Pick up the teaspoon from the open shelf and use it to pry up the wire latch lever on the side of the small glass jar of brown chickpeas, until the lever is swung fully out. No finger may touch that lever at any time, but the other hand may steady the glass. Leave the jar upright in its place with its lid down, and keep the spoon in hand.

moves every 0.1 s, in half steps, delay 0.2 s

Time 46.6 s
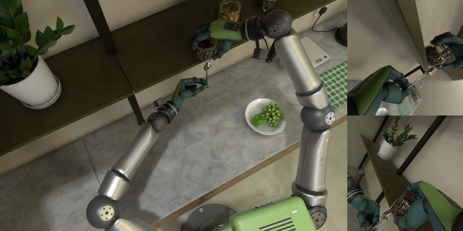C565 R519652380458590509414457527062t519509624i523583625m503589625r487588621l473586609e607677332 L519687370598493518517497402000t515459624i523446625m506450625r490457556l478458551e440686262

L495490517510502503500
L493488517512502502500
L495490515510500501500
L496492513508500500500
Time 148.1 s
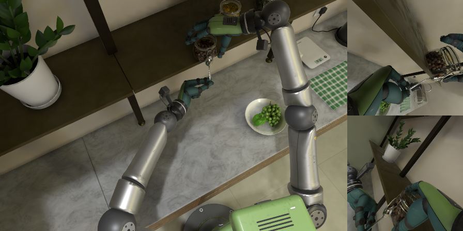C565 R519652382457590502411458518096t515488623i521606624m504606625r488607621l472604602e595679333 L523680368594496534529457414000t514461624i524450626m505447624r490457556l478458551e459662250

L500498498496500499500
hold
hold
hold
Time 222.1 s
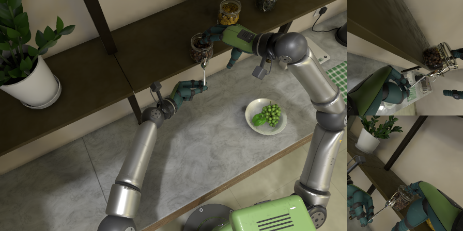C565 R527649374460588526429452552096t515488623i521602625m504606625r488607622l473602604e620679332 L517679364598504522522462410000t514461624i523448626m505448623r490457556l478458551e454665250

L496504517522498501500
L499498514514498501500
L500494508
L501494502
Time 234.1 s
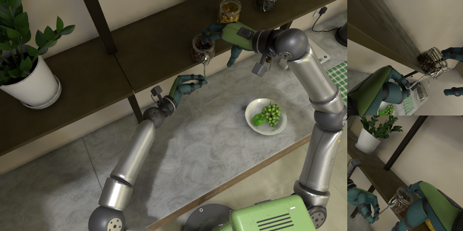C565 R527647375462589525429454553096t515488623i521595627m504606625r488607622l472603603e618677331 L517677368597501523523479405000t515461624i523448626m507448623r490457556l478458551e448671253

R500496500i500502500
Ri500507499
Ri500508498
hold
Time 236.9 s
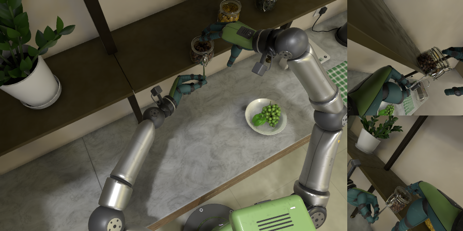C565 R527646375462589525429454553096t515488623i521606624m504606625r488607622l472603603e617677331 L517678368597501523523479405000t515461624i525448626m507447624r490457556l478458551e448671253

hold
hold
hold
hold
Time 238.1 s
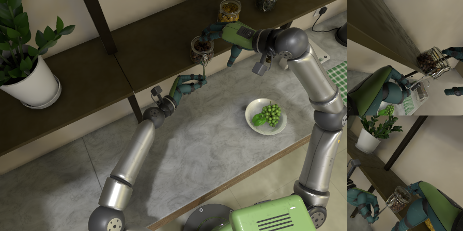C565 R527646375462589525429454553096t515488623i521606624m504606625r488607622l472603603e617677331 L517677368597501523523479405000t516461624i525448626m507447624r490457556l478458551e448671253

R500496500 L500500500496500499500
R500492500 L500498500492500498500
R500484500 L502498500486498499500
R500480500 L502498500482498498500
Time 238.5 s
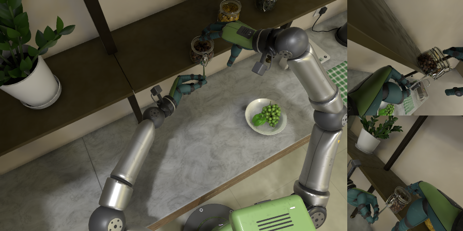C565 R527646375462589525429454553096t515488623i521606624m504606625r488607622l472603603e617676331 L517677368597501523522476406000t515461624i525448626m507447624r490457556l478458551e450670253

R500482498 L504498499480498497500
R500488500 L502498499478498497500t503483494m498509496
L502496492480498497500
L503496488482498498500
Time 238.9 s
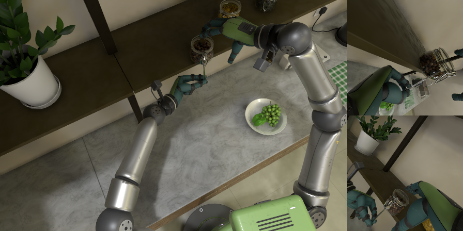C565 R527642375462589525428454553096t515488623i521606624m504606625r488607622l472603603e614674329 L517677368597503524523462411000t515460624i525449626m506446624r490457556l478458551e458663251

L501496486484500498500
R500500500 L502496484484500498500
L501496488486500499500
L500496492490500500500
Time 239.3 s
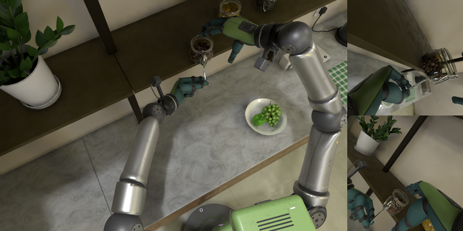C565 R527642375462589525429454553096t515488623i521606624m504606625r488607622l472603603e614674329 L518676365597504524523450416000t514461624i524449626m505446625r490457556l478458551e464658248

L499498496
hold
hold
hold
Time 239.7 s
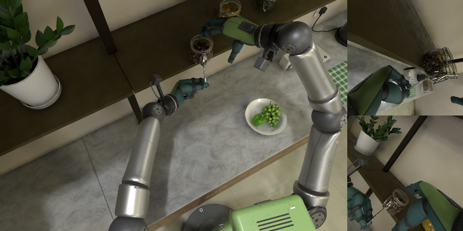C565 R527642375462589525429454553096t515488623i521606624m504606625r488607622l472603603e614674329 L518675364597505524523447419000t514461624i524449626m505446625r490457556l478458551e466657247

hold
hold
L500500498496500499500
L501498496492500500500
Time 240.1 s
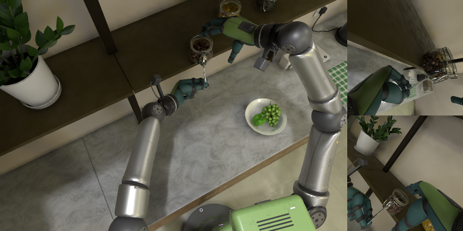C565 R527642375462589525429454553096t515488623i521606624m504606625r488607622l472603603e614674329 L518676364597505524523447418000t514461624i524449626m505446625r490457556l478458551e466657247

L502494492486500499500e509494496
L501492488482500498500e505496495
L499492485480500497500e507496496
L501492486482500500500t505483493m500511494e509496498
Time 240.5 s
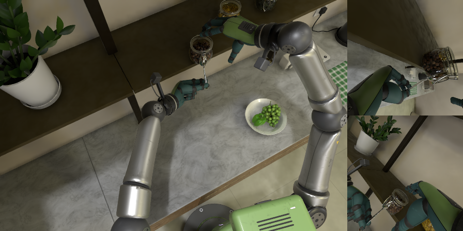C565 R527642375462589525429454553096t515488623i521606624m504606625r488607622l472603603e614674329 L518675362597506523522440423000t514461624i524450626m505445625r490457556l478458551e468656247

L502494490485500501500e506498499
L501496494490500500500
hold
hold
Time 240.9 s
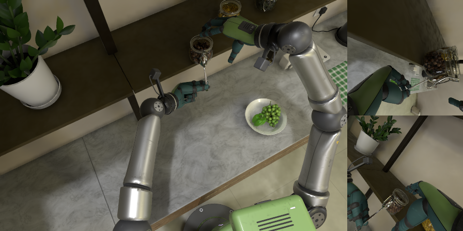C565 R527642375462589525429454553096t515488623i521606624m504606625r488607622l472603603e614674329 L518673360597508523522431431000t514461624i524450625m505446625r490457556l478458551e470655246

hold
L500498498496500499500
L501496496492500498500
L501494494488500499500e503500503
L499494494484500498500e503500505
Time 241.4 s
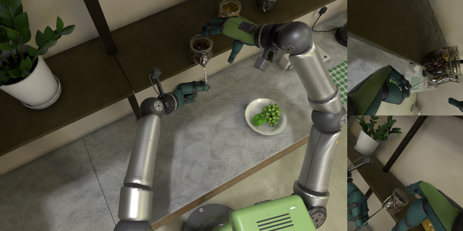C565 R527642375462589525429454553096t515488623i521606624m504606625r488607622l472603603e614674329 L518673359597508523521429433000t514461624i524450625m505446625r490457556l478458551e470655246

L500494492482500498500e505500505
L502494492482500498500e507500506
L501496494486500499500t506482493i498504498
L499498496490500500500
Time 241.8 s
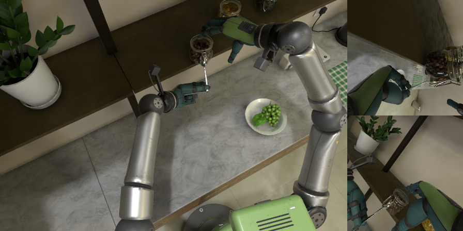C565 R527642375462589525429454553096t515488623i521606624m504606625r488607622l472603603e614674329 L519672358597509522521422441000t514461624i524451625m505445625r490457556l478458551e471655247

hold
L500498500
hold
Lt503483494i498510496m501507496
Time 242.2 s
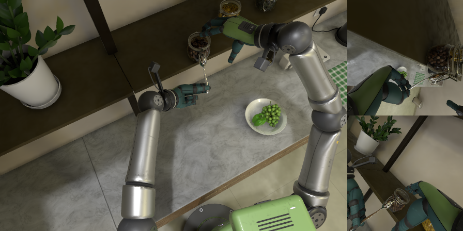C565 R527642375462589525429454553096t515488623i521606624m504606625r488607622l472603603e614674329 L518671357597510521520418446000t516461624i524448626m505448623r490457556l478458551e472655247

hold
hold
hold
hold
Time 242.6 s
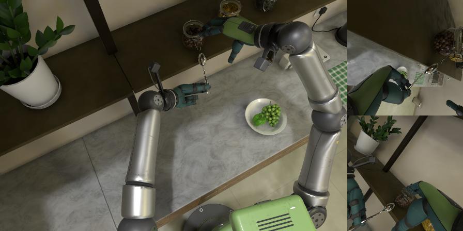C565 R527642375462589525429454553096t515488623i521606624m504606625r488607622l472603603e614674329 L519671357597510521520418446000t517461624i525447626m506449623r490457556l478458551e472655247

Lt501483494
R502500500
R508500500500496500500 L497500503
R518498502500492500500 L496500509
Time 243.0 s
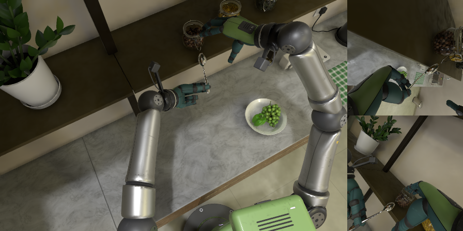C565 R527642375462589525429454553096t515488623i521606624m504606625r488607622l472603603e614674329 L519671357597510521520418446000t517461624i525448626m506449623r490457556l478458551e472655247

R534496506500488500500 L493500511
R547496509500482500500 L493500511
R551496508500480500500 L494496509
R551498510498480500500 L497492505
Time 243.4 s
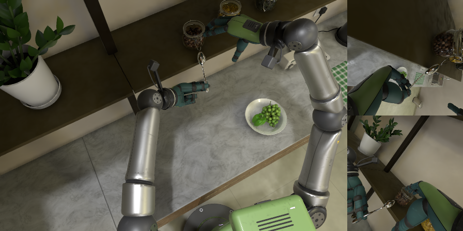C565 R531642375461589523426454549096t515488623i521606624m504606625r488607622l472603603e616676330 L518671358597510521520418446000t517461624i525448626m506449623r490457556l478458551e472655249

R535498506500486500500 L500488502
R522498503500492500500e509498496 L500486498
R510498500 L501488496
L501490494t500483493m499506496
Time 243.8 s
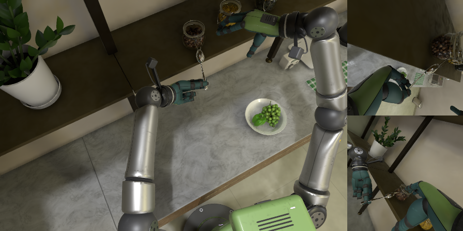C565 R541641377457589517420454538096t515488623i521606624m504607625r488607622l472603603e619678332 L517669360597510521520418446000t517461624i525447626m506449623r490457556l478458551e472656250

hold
hold
hold
L498496501
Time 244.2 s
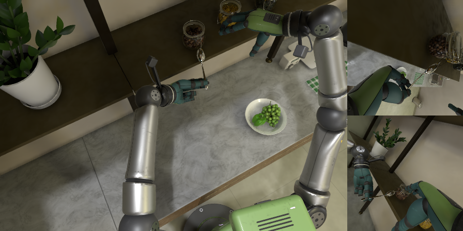C565 R542641377457589517419454537096t515488623i521606624m504607625r488607622l472603603e620678331 L517668359597510521520418446000t517461624i525447626m506449623r490457556l478458551e473655250

L495492503
L497490503
L500488500
L500488500
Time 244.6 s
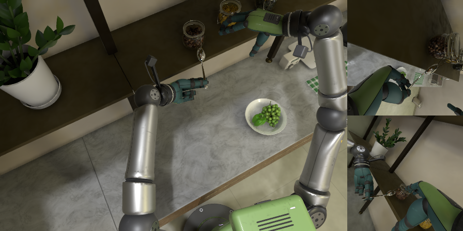C565 R542641377458589517419454537096t515488623i521606624m504607625r488607622l472603603e620678331 L516666359597510521520418446000t516461624i525447626m506449623r490457556l478458551e473655250

L500486500m500506497
L500488500e493504502
L500490500e489506503
L498494500
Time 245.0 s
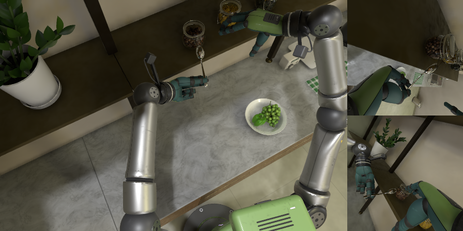C565 R542641377458589517419454537096t515488623i521606624m504607625r488607622l472603603e620678331 L517664359597510521520418446000t516461624i525447626m506449623r490457556l478458551e473655251

L500498500
hold
hold
hold
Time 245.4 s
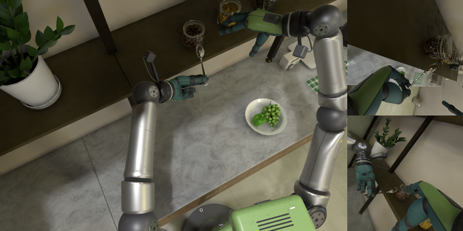C565 R542641377458589517419454537096t515488623i521606624m504607625r488607622l472603603e620678331 L516663359597510521520418446000t517461624i525447626m507449623r490457556l478458551e473656251

L500498500t499483494i496511496m499505498
L500494500
L500494500
L500494500
hold
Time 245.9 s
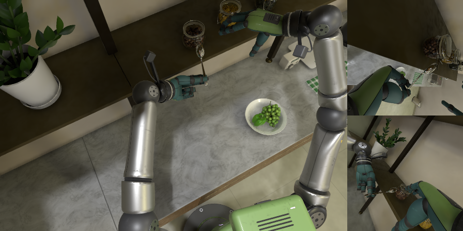C565 R542641377458589517419454537096t515488623i521606624m504607625r488607622l472603603e620678331 L516662359597510521520418446000t516460624i524447626m506448623r490457556l478458551e473656251

hold
hold
L500496500
L500492498
L500492498
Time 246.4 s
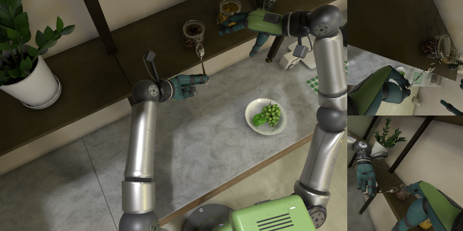C565 R542641377458589517419454537096t515488623i521606624m504607625r488607622l472603603e620678331 L516661359597510521520418446000t516460624i524446626m506448624r490457556l478458551e473656251

L500492500
L500492500
L500492500
hold
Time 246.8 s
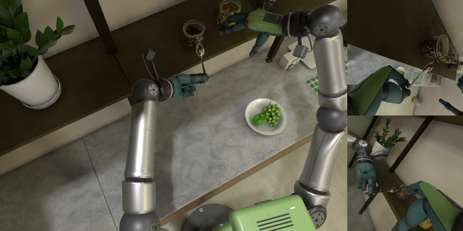C565 R542641377458589517419454537096t515488623i521606624m504607625r488607622l472603603e620678331 L516660359597510521520418446000t516460624i524446627m506449623r490457556l478458551e474656252

hold
hold
L498502500t498484493
L494506499
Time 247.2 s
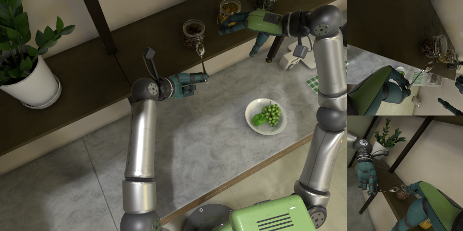C565 R542641377458589517419454537096t515488623i521606624m504607625r488607622l472603603e620678331 L516659359597510521520418446000t516460624i524446627m506449623r490457556l478458551e474656252

L490506500
L490504500
L490502500
L488500499
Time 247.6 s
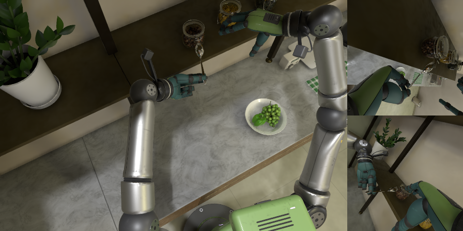C565 R542641377457589517419454537096t515488623i521606624m504607625r488607622l472603603e620678331 L515660359597510521520418446000t516461624i524446627m506449623r490457556l478458551e472656251

L485500501
L487500501
L487500501
L487498501
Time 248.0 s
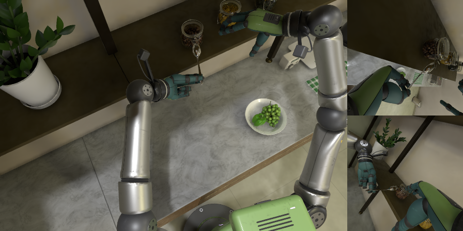C565 R542641377457589517419454537096t515488623i521606624m504607625r488607622l472603603e620678331 L512660359597510521520418446000t516461624i524446627m506449623r490457556l478458551e472656251

L487498501
L487500503
L489500503
L491500504
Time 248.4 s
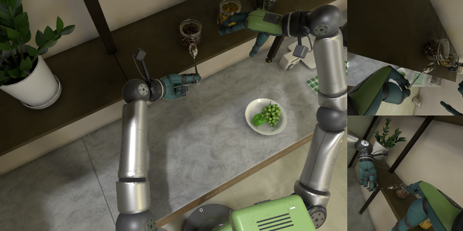C565 R542641377457589517419454537096t515488623i521606624m504607625r488607622l472603603e620678331 L509660359597510521520418446000t516461624i524446627m506449623r490457556l478458551e470657252

L493500502
hold
Lt497484494m499504498
hold
R500500500
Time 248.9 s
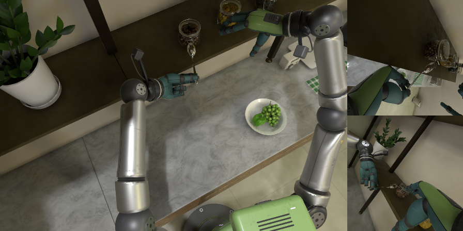C565 R543641377457589517419454537096t515488623i521606624m504607625r488607622l472603603e620678331 L509660359597510521520418446000t515461624i524446627m506449623r490457556l478458551e470657252

R505500497 L496506499
R512498495 L499512498
R523494489 L501514496
R533492483 L503516495
R537492482 L504518493
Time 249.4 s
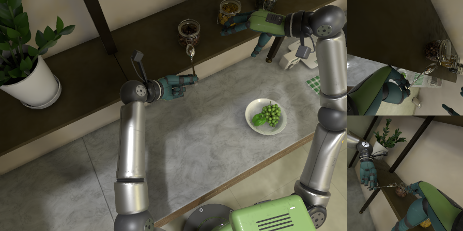C565 R545640375458589517419455537096t515488623i521606624m504607625r488607622l472603603e622678331 L508662359597510521520418446000t515461624i523447626m505448624r490457556l478458551e469657251

R535492482 L503520495
R526492486 L504520493
R516496492 L507516487t500484494i498509496m500507496
R507498496 L512510474
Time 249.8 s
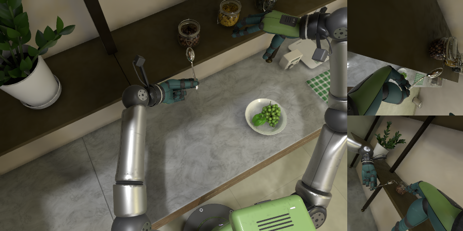C565 R552638372457589517419454538096t515488623i521606624m504607625r488607622l472603603e627678330 L509666358597510521520418446000t513461624i523449626m506447624r490457556l478458551e468657249

L517506463
R500500500 L520502458
L520502458
L516502469
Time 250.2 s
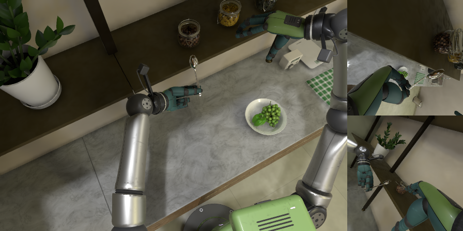C565 R553638371457589517419454537096t515488623i521606624m504607625r488607622l472603603e628678330 L513668350597510521520418446000t513461624i523449625m506447624r490457556l478458551e467655241

L509502480
R500500500 L504500491t501484494i499508497m499508496
L503500497
hold
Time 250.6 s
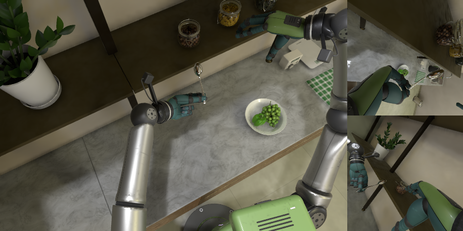C565 R553638371458589517419454537096t515488623i521606624m504607625r488607622l472603603e628678330 L515668345597510521520418446000t513461624i524449625m506447624r490457556l478458551e467654236

hold
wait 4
Lt502484494
hold
hold
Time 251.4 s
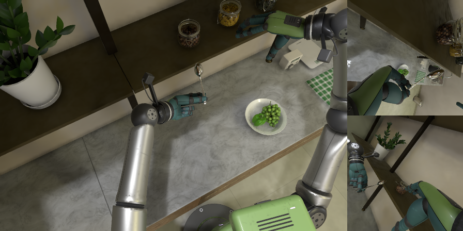C565 R553638371458589517419454537096t515488623i521606624m504607625r488607622l472603603e628678330 L515668345597510521520418446000t514461624i525449625m505447624r490457556l478458551e468654236

hold
hold
hold
hold
